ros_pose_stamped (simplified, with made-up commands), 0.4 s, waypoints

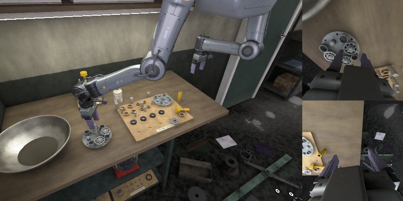R 273 -281 1001, 0 0 -100, 0 -100 0, 94. L 320 511 890, -7 -8 -99, 73 -68 0, 55. Base. Camera -345 695 1519, 60 -53 -60, -63 -77 4
right_pose: {position: {x: 0.2735, y: -0.2807, z: 1.0011}, orientation: {x: -1.000, y: 0.000, z: 0.000, w: 0.000}}
right_gripper: {position: 0.0940}
left_pose: {position: {x: 0.3202, y: 0.5114, z: 0.8897}, orientation: {x: 0.916, y: 0.397, z: -0.049, w: 0.022}}
left_gripper: {position: 0.0551}
base: {forward: 0.0000, left: 0.0000, turn_left: 0.000}

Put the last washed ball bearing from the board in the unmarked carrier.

right_pose: {position: {x: 0.2736, y: -0.2810, z: 1.0013}, orientation: {x: -1.000, y: 0.000, z: 0.000, w: 0.000}}
left_pose: {position: {x: 0.3565, y: 0.4297, z: 0.8997}, orientation: {x: 0.916, y: 0.397, z: -0.049, w: 0.017}}
left_gripper: {position: 0.0662}
base: {forward: 0.0004, left: 0.0001, turn_left: 0.000}
